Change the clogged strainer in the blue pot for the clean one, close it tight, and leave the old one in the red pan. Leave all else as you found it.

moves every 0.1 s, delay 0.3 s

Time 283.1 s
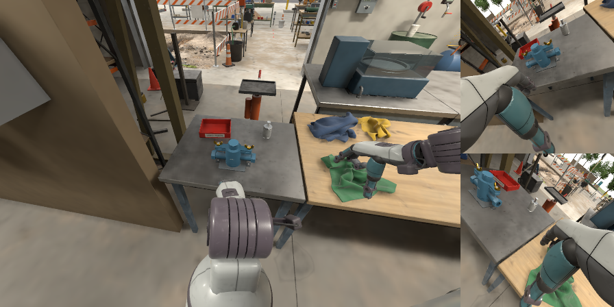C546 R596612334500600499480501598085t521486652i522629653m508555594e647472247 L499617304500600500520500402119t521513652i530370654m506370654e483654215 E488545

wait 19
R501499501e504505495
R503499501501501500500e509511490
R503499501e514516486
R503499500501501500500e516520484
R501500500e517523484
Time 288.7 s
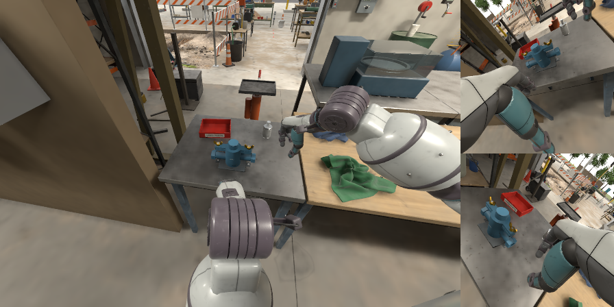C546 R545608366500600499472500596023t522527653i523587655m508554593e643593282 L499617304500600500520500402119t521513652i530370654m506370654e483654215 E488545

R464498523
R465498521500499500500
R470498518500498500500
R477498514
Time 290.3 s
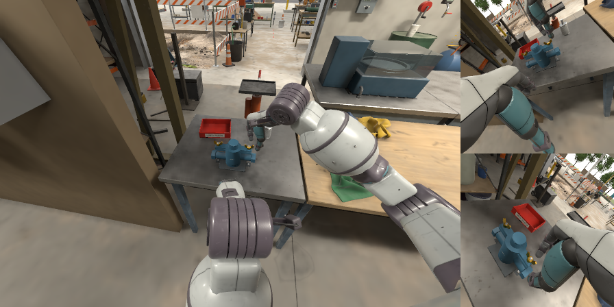C546 R520614375500600500468500595023t522527653i523587655m508555593e621606298 L499617304500600500520500402119t521513652i530370654m506370654e483654215 E488545

R500517500
R505511502
R510504506
R512500512
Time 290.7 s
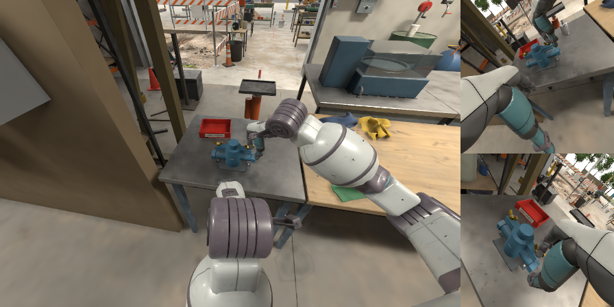C546 R520623372500600500468500595023t522527653i523587655m508555593e622609294 L499617304500600500520500402119t521513652i530370654m506370654e483654215 E488545

R510500516
R503500521i499502500
R495501522i498503500
R485501516i498505500
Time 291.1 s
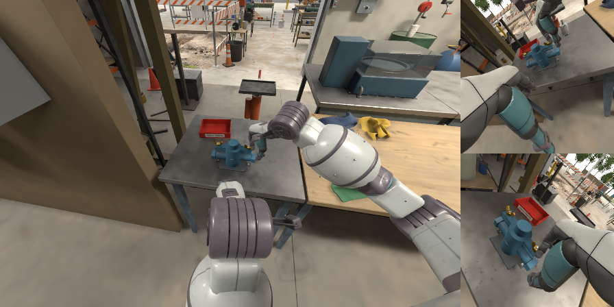C546 R524623377500600500467500595022t522527653i523585654m508555593e624608294 L499617304500600501520500402119t521513652i530370654m506370654e483654215 E488545

R478500507i498505501e482504514
R476500495e484504510
R479499487i499503500
R488500479i499501500
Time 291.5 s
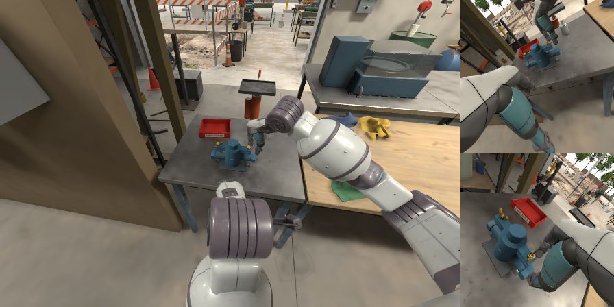C546 R519624382500600500468500595023t522527653i522588654m508555593e618609298 L498617304500600500520500402119t521513652i530370654m506370654e483654215 E488545

R499500477i500499499
R511500480i500496500
R520499487
R524499498i500493499
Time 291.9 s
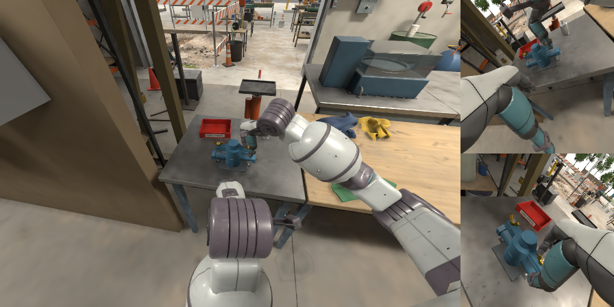C546 R514624376500600500468500595026t522527653i521594655m508555593e617611298 L499617304500600500520500402119t521513652i530370654m506370654e483654215 E488545

R524500509i500494499
R517500519i500495499
R507500524i499498500
R494500523i499501500
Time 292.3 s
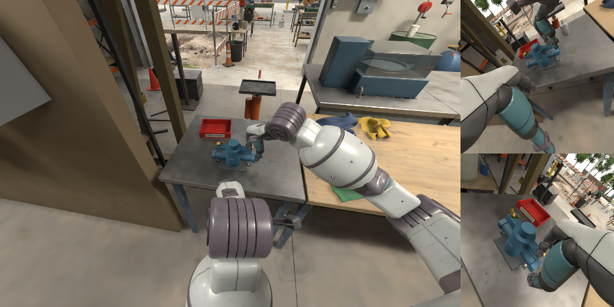C546 R522623374500600500467500594023t522527653i523587654m508554593e624608293 L499617304500600501520500402119t521513652i530370654m506370654e483654215 E488545

R485501518i499504501
R478501507i498506501
R476500497i498506501
R479499486
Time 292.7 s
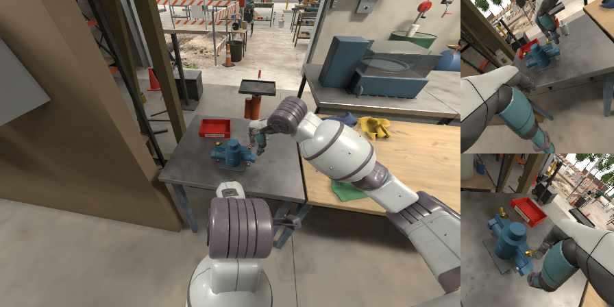C546 R521623382500600500468500595021t522527653i523583654m508554593e620609297 L498617304500600500520500402119t521513652i530370654m506370654e483654215 E488545

R487499480i499502500
R499499477e509500493
R511500479i500497499e518496488
R520500487e522492486
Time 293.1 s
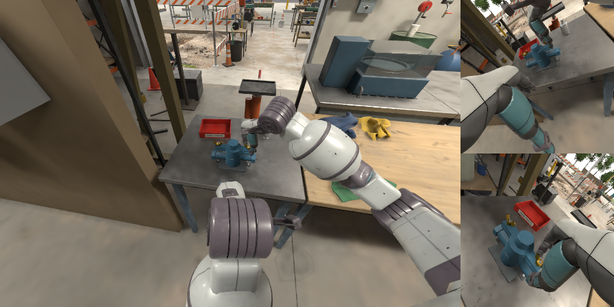C546 R514623378500600500468500595025t522527653i522592655m508555593e615611299 L499617304500600500520500402119t521513652i530370654m506370654e483654215 E488545

R524500497i500494499
R523500510i500495499
R517500519i500496499
R507500524i499498500
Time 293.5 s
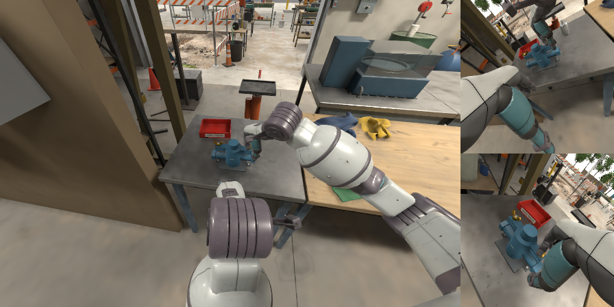C546 R520623373500600500468500595024t522527653i522590655m508555593e623609294 L499617304500600501520500402119t521513652i530370654m506370654e483654215 E488545

R496500524
R485500517i499504501
R478500508i498505501
R475500496i498505501
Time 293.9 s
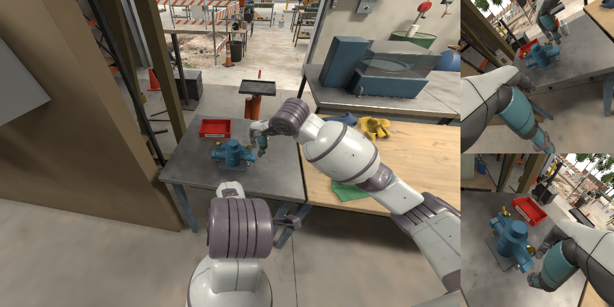C546 R523623381500600500468500595021t522527653i523583654m508554593e622607296 L498617304500600501520500402119t521513652i530370654m506370654e483654215 E488545

R478500487i498504500
R488500479i499502500
R499499477
R512500480i499497499
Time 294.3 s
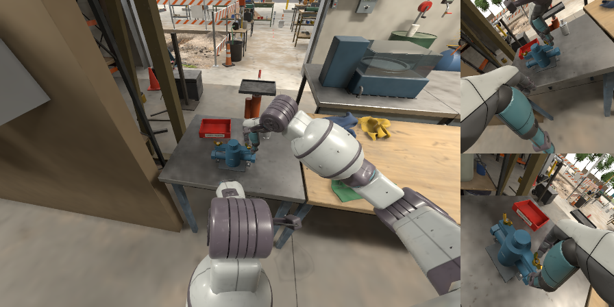C546 R515623380500600500468500595024t522527653i522590655m508555593e615610300 L499617304500600500520500402119t521513652i530370654m506370654e483654215 E488545

R520500487
R524500498i500494499
R523500509
R517499519i500496500
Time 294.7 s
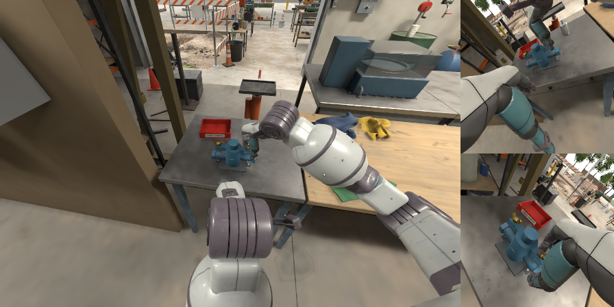C546 R518623373500600500468500595025t522527653i522592655m508555593e620610295 L499617304500600500520500402119t521513652i530370654m506370654e483654215 E488545

R508500524i499498500
R495500523i499501500
R485501518
R477501507i498505501e481504515
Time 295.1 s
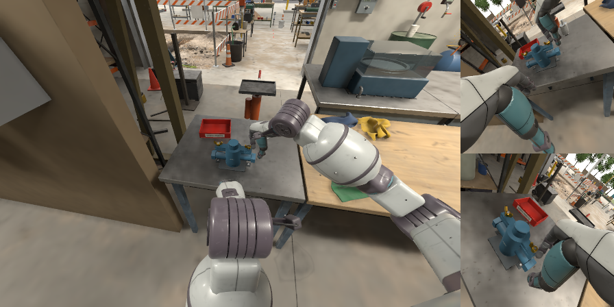C546 R524622378500600500467500595021t522527653i523583654m508554593e623608295 L498617304500600501520500402119t521513652i530370654m506370654e483654215 E488545

R475500497i498505501
R479499487i498505501
R487499480
R500499477
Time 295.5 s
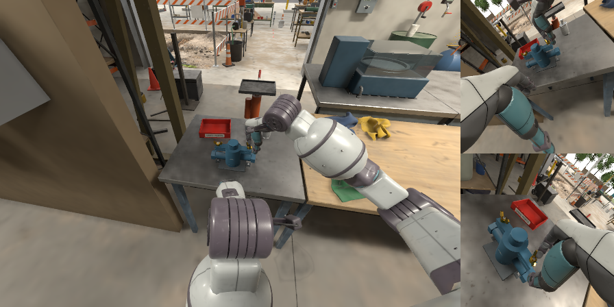C546 R517623382500600500468500595023t522527653i522588655m508555593e617609299 L499617304500600500520500402119t521513652i530370654m506370654e483654215 E488545

R511500479i500497499
R520500487i500495499
R524500497
R523500510i500494499
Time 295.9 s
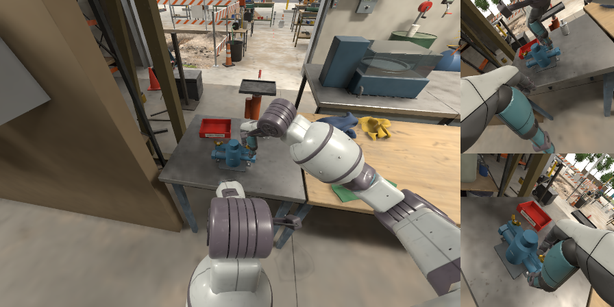C546 R516622374500600500468500595026t522527653i521593656m508555593e619610297 L499617304500600500520500402119t521513652i530370654m506370654e483654215 E488545

R517500519
R506500524
R495500523i500501500
R484499516
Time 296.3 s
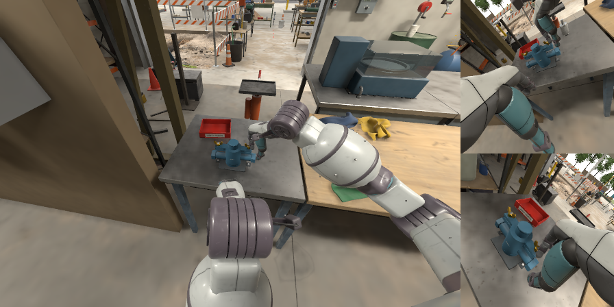C546 R524622376500600500468500595023t522527653i522587654m508554593e624607294 L499617304500600501520500402119t521513652i530370654m506370654e483654215 E488545

R479500506
R479499497i500501500
R484500492
R491500491
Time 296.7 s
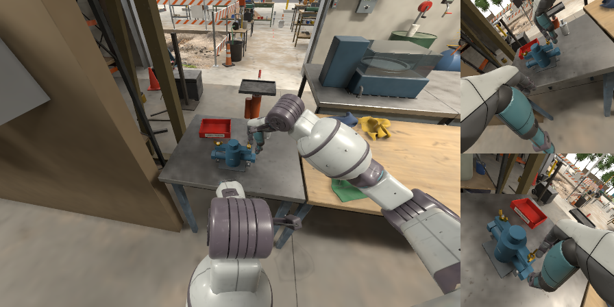C546 R519622382500600500468500595023t522527653i522587654m508554593e618609299 L499617304500600500520500402119t521513652i530370654m506370654e483654215 E488545

R496500494t500501500i500499500
R500502501t500504500i500496500
R503503510
R505506515t499504500i500496500
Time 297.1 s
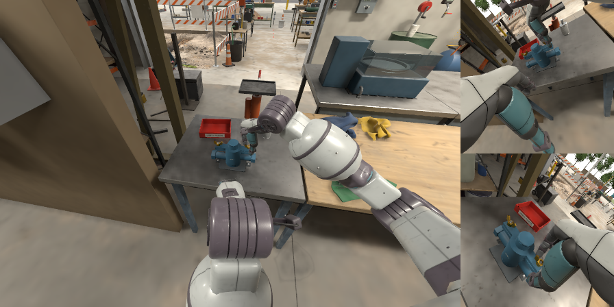C546 R515622380500600500468500595023t522527653i523588654m508555593e615610300 L499617304500600500520500402119t521513652i530370654m506370654e483654215 E488545

R506506515t499504500i500496500
R504505509i500496500
Rt500504500i500496500
R500500500t500504500i500496500
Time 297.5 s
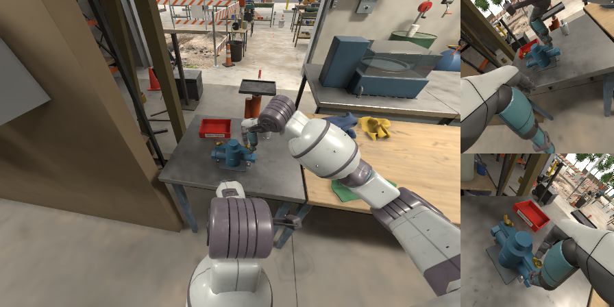C546 R516624384500600500468500595016t521532653i523583655m508554593e615610300 L499617304500600500520500402119t521513652i530370654m506370654e483654215 E488545

R500500500i500496500
Rt500504500i500496500
Rt500504500i500496500
Ri500496500
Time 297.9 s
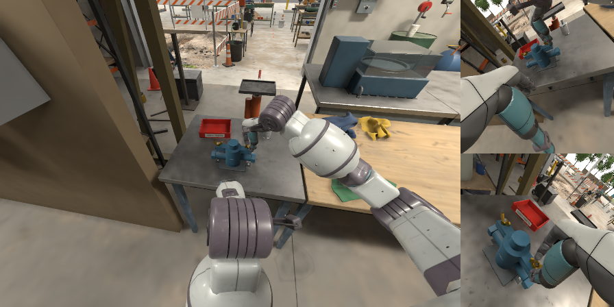C546 R517625385500600500468500595009t521537653i523579655m508554593e615610300 L499617304500600500520500402119t521513652i530370654m506370654e483654215 E488545

Rt500504500i501496500
Rt500499500i500498500
Rt500503499i500496499m500500499
Rt501508497i501492497m500500496
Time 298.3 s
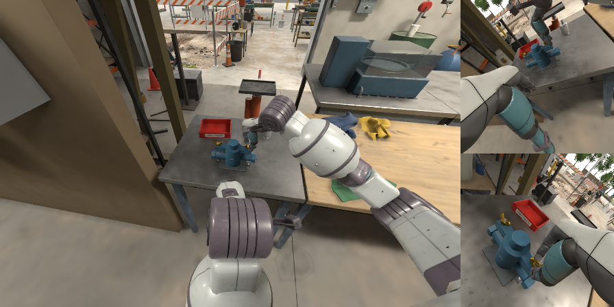C546 R517625385500600500468500595004t521540653i524575655m508555593e615610300 L499617304500600500520500402119t521513652i530370654m506370654e483654215 E488545

Rt501512496i502489496
Rt501511497m500500496
Rm500500496
Rm500500496
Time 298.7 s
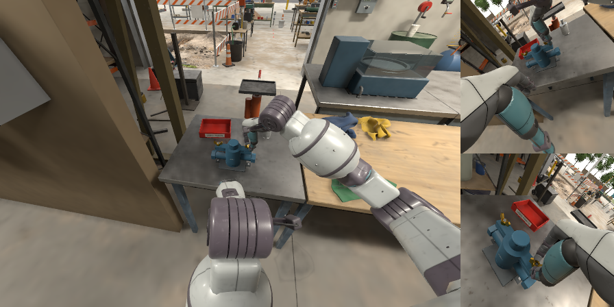C546 R517625385500600500468500595002t521541652i524573654m508555590e615610300 L499617304500600500520500402119t521513652i530370654m506370654e483654215 E488545

Rm500500496
Rm500500496
hold
R500499500m500500496
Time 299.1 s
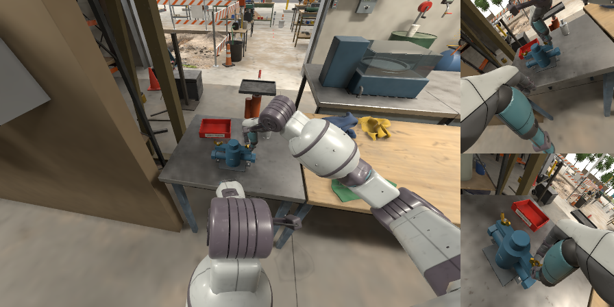C546 R517625385500600500468500595002t521541652i524573654m508555585e615610300 L499617304500600500520500402119t521513652i530370654m506370654e483654215 E488545

R500493500e501495504
R501486500t502510497m500501497e501492506
R504482502500501500500
R510483503500502500500
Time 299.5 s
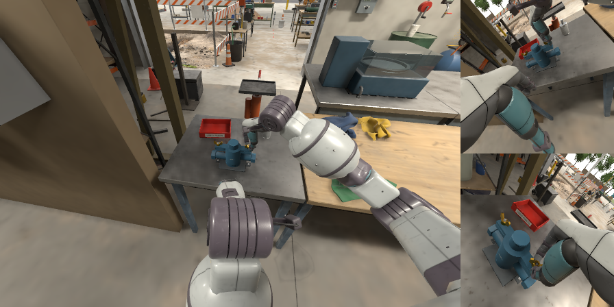C546 R517624385500600500468500595002t521541652i524573654m509555581e615610300 L499617304500600500520500402119t521513652i530370654m506370654e483654215 E488545

R519491505500503500500
R526498508500503500500
R525505507500503500500
R519509506500503500500
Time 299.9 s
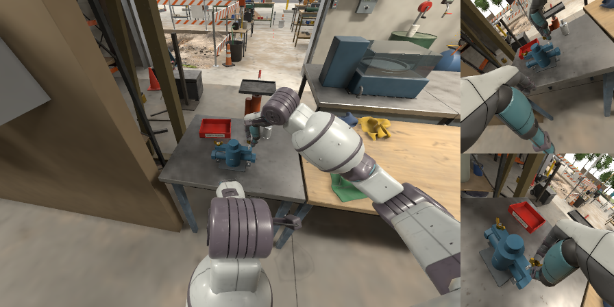C546 R521618386500600500470500595003t521541652i524573654m509556579e617607301 L499617304500600500520500402119t521513652i530370654m506370654e483654215 E488545

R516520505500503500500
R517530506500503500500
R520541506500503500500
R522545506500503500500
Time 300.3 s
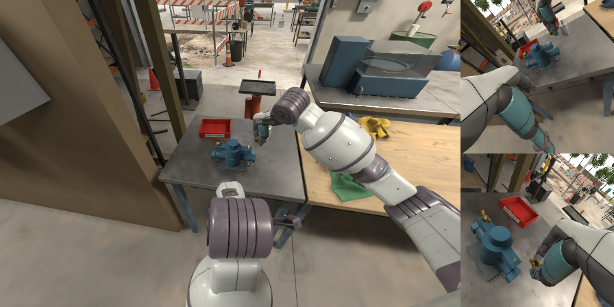C546 R529622389500600500474500597003t521541652i524573654m509556579e622606297 L499617304500600500520500402119t521513652i530370654m506370654e483654215 E488545

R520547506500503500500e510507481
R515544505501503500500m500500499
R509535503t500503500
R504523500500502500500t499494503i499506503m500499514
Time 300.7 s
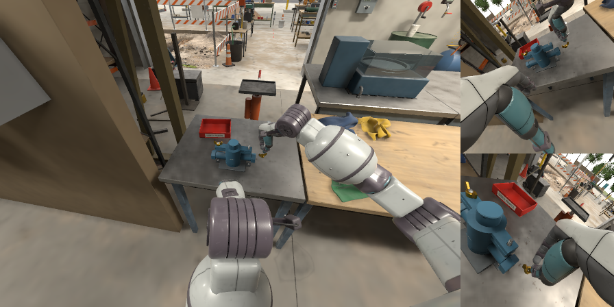C546 R537639391500600499478501598000t523548650i525566652m509556579e626609290 L498617304500600500520500402119t521513652i530370654m506370654e483654215 E488545

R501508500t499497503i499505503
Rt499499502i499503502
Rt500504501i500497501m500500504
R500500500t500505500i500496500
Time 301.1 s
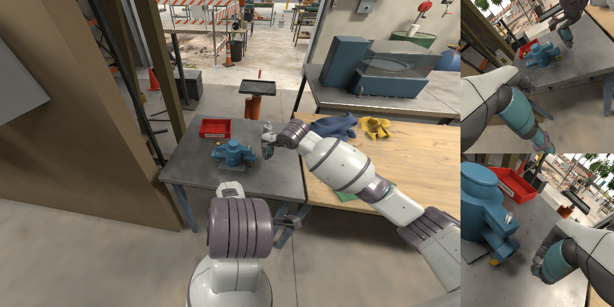C546 R540649392500600499481500598000t522545653i525570654m509554589e626612286 L499617304500600500520500402119t521513652i530370654m506370654e483654215 E488545

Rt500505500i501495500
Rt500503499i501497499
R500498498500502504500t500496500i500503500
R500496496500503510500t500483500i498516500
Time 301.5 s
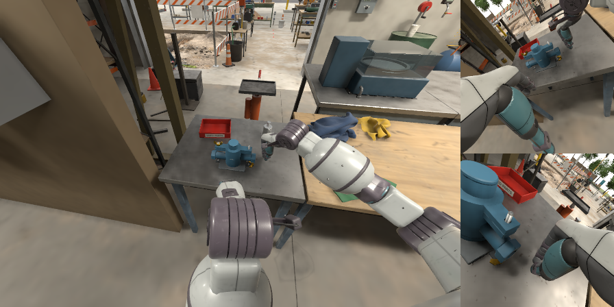C546 R540649392500600500481500598000t522549654i525568655m509554593e626612286 L499617304500600500520500402119t521513652i530370654m506370654e483654215 E488545

R501494494500504513500t500475501i496532501
R501494493499505514500t500473500i497527499
R501494494499505514500
R501496494500505514500t500491499
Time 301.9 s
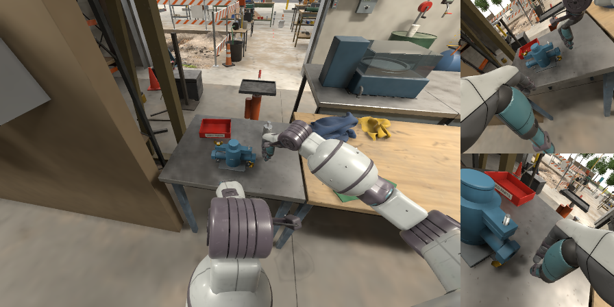C546 R539648391489599500484499599012t522536654i523582656m509554593e629613282 L499617304500600500520500402119t521513652i530370654m506370654e483654215 E488545

R500496494500505514500
R499496493500505514500
R498496494500505514500
R498498493500504514500
